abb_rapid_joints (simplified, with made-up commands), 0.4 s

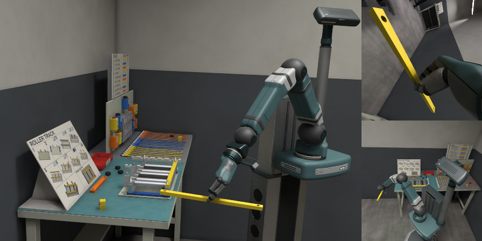R joints 76 32 103 -3 -42, 205 -621 150, -32 -38 -87, 72 -69 4, 4, tips 14 34 124, 16 61 125, 7 46 63. Torso joints 645. Base. Camera 1154 -1297 628, -85 49 -19, 49 87 4
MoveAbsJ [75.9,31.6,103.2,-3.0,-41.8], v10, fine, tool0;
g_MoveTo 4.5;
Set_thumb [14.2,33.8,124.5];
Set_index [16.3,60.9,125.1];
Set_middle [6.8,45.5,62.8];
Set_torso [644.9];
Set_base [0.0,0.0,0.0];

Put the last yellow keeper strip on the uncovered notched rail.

MoveAbsJ [76.0,31.7,103.2,-3.0,-41.9], v200, fine, tool0;
g_MoveTo 0.0;
Set_thumb [16.3,50.2,119.1];
Set_index [18.0,45.7,119.7];
Set_middle [6.8,44.7,63.5];
Set_base [61.4,-5.6,-11.0];
